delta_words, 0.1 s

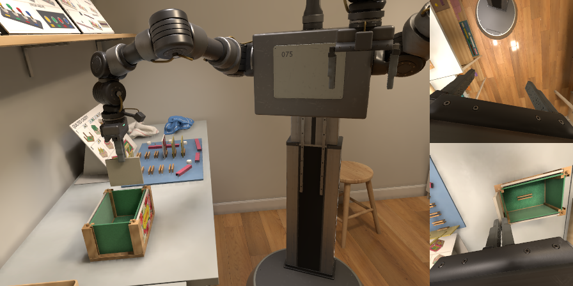R -324 355 901, 0 100 0, 4 0 -100, 5. L 323 137 707, 0 100 0, 91 0 -41, 110. Base. Camera 576, -3 34 94, 100 8 0

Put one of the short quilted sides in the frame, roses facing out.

R down 7 near 1 close 5 L right 0 B500500500
